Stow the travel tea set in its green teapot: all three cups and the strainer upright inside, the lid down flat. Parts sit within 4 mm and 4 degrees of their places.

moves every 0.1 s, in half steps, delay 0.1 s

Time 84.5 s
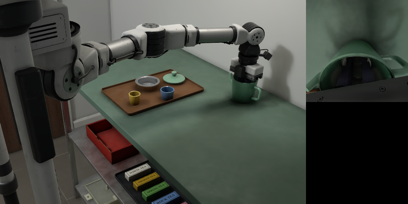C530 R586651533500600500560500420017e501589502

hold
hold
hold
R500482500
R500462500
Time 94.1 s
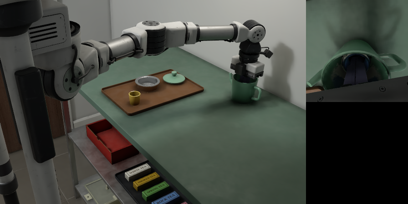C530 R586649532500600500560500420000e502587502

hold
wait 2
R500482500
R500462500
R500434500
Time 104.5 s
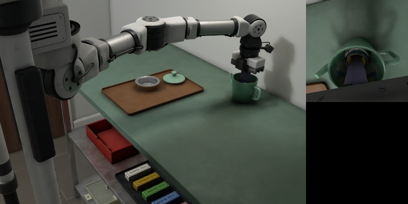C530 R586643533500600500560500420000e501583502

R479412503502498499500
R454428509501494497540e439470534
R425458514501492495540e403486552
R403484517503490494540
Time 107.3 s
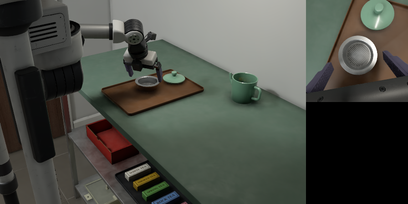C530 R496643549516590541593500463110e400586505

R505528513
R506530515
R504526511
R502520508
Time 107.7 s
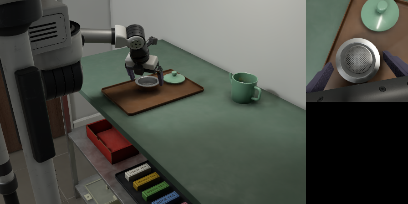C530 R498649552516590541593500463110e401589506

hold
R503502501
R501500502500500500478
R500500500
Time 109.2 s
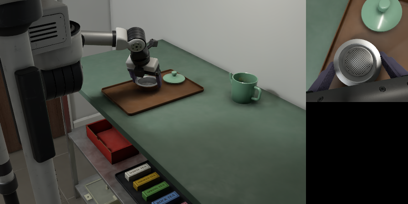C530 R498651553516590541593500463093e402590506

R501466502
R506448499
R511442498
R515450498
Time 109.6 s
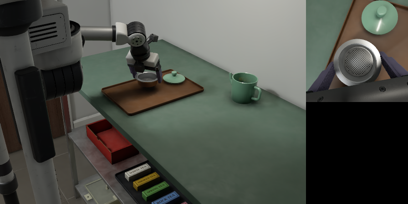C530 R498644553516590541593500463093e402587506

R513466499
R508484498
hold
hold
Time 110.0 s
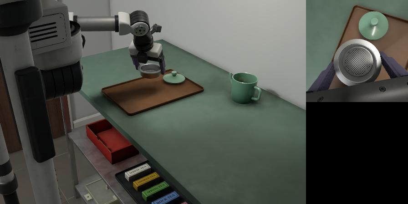C530 R501636552516590541593500463093e404583507

hold
R511488498
R524472493
R544452488500502500500
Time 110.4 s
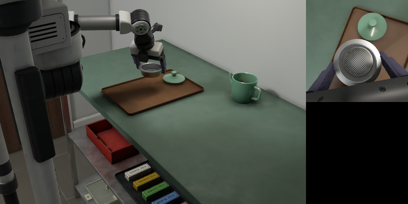C530 R503635552516590541593500463093e405582508

R560440483
R576440479500502500500
R588448476500504500500
R596462474500504500500
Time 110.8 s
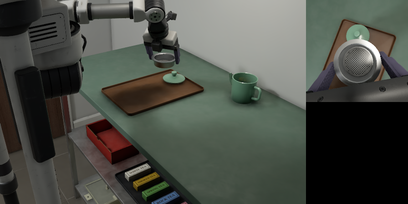C530 R516623548517590540592500462093e415576512

R599478472500504500500
R602490472502504499500
R604496471502504499500
R604502471500504500500
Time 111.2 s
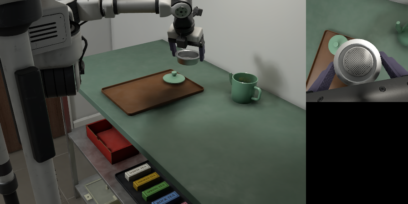C530 R538618542518590540591500459093e435572517

R602506472500504500500
R596510474
R587510474502502499500
R565508480
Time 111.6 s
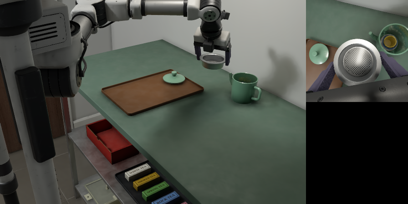C530 R559620536518590539590500457093e456572518

R541506487
R519502496499502498500
hold
hold
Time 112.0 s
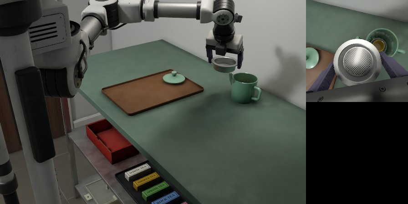C530 R567621534519590539590500456093e466573517

hold
R518500499
R538502498
R565502496
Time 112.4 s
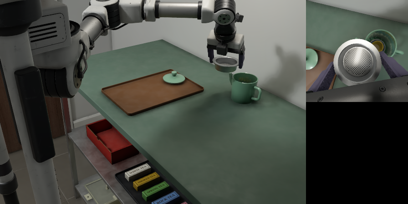C530 R569621534520590539590500456093e467573517

R580504497
R571508498
R551514500
R531520501502500499500
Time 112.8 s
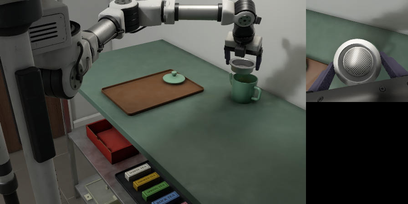C530 R583622533519590539590500456093e482574512

R513526499
R503532498
R500532500
R500534500
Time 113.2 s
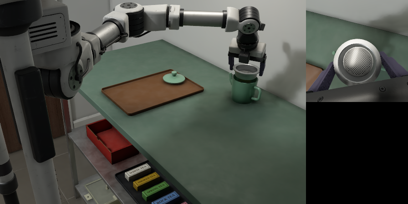C530 R587628534519590539590500456093e485576511

R500534500
R499530498
R500520500
R500510500
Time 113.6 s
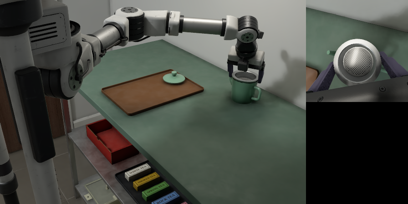C530 R587635533519590539590500456093e485580511

hold
hold
R500500500500500500511
hold
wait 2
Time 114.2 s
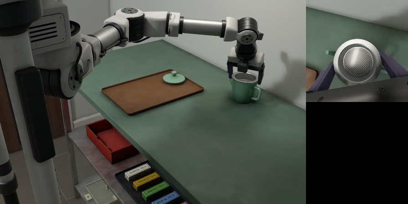C530 R587636534520590539590500456093e485581511

hold
hold
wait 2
R497486495
R492468486
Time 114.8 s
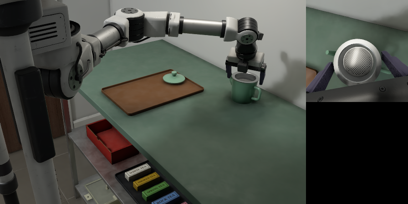C530 R587636534520590539590500456104e485581511

R483446482
R470438485500500500460
R445456509500500500460
R422480537500500500460
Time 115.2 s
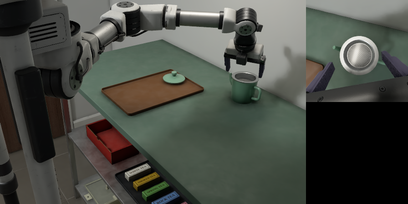C530 R583626530520590539590500456104e482575513

R412494552
R411496554500502500460
R412498552501502502460
R411502550500502500472e411512511
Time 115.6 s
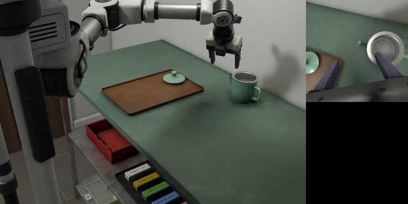C530 R565623540520589540589500455070e464574517

R411506550
R408510549
R409512547500502500500
R411518546
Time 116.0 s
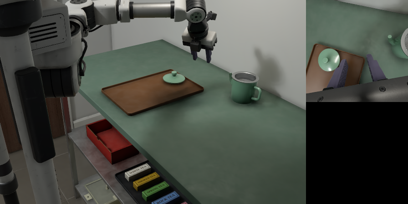C530 R546624550521589540589500454042e445576519

R412524547501502502500
R418532546
R439548538500502500500
R463560531
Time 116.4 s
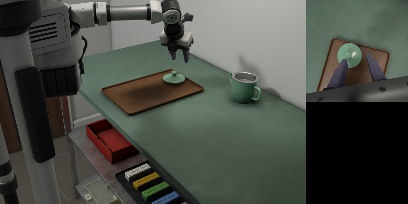C530 R528629560521589540588500453042e428579517

R483554522
R495536512
R500518504
hold
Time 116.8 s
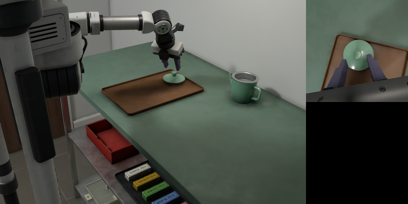C530 R522639565522589540588500452042e424585516

hold
hold
R505506504
R508516509
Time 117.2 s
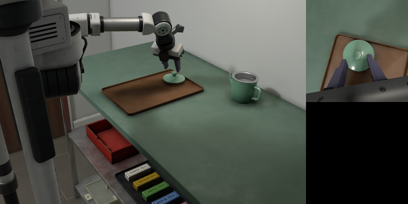C530 R523640565522589540588500452042e424585516

R510526513
R510528513
R507526512
R504520507
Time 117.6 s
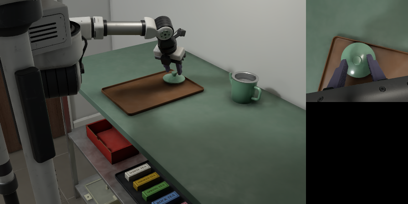C530 R525645568522589540588500453042e426588516

R502510503
R501502502
hold
R500500500502500499470
hold
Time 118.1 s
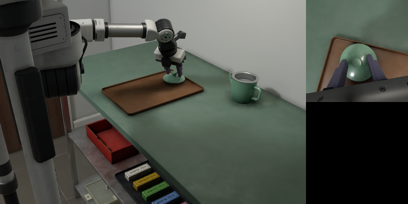C530 R525647569522589540588500453042e427589516

hold
hold
hold
hold
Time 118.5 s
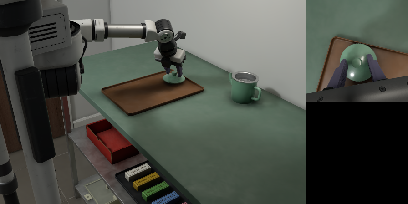C530 R525647569522589540588500453042e427589516

hold
hold
hold
hold
R500484500
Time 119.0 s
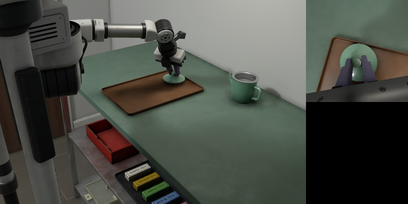C530 R525647569522589540588500453021e427589516

R500466500
R505448497
R510440494
R513450495
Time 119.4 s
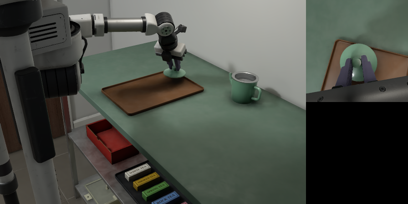C530 R525641568522589540588500453021e427586517

R513466495
R507484496
R502494499
hold
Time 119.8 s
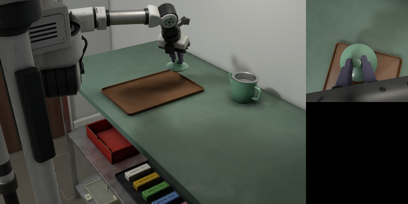C530 R528633567522589540588500452021e429582517

hold
R509486495500502500500
R519468489500506500500
R534448480500510500500
R549436473500514500500
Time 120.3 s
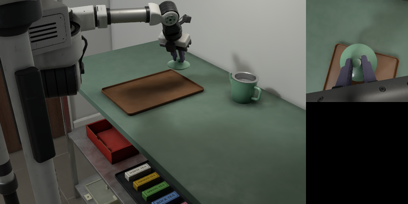C530 R530630566523589540587500451021e430580517

R565434464500520500500
R578446454500526500500
R586464449500528500500
R592482448500528500500
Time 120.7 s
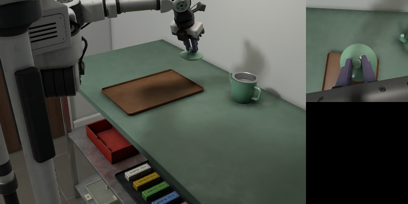C530 R543617559528589536579500439021e439574518

R596496446500526500500
R594502447500522500500
R586508449500518500500
R578510454500514500500
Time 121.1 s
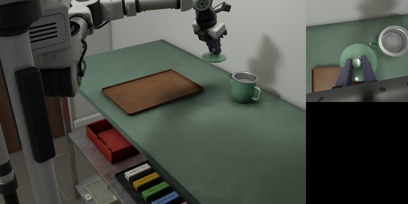C530 R563615547534589530566500425021e454573518

R557510467502508499500
R536508479502504499500
R517504490
R505500497
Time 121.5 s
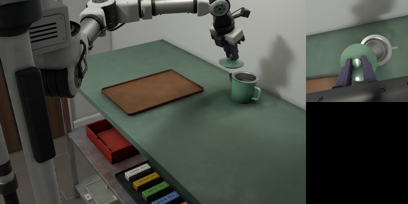C530 R575617540536589528561501421021e465574517

hold
hold
R512500493
R526500485
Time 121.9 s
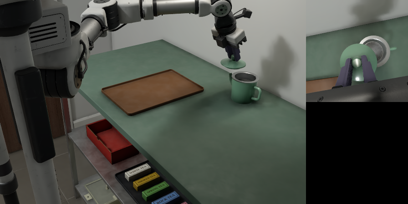C530 R576618539536589528561500420021e466574517

R541502476
R548504474
R538512478
R522518487
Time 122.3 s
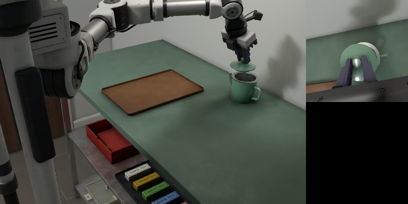C530 R585618535536589528561501420021e473574515

R510524494
R503526498
R500526500
R500522500
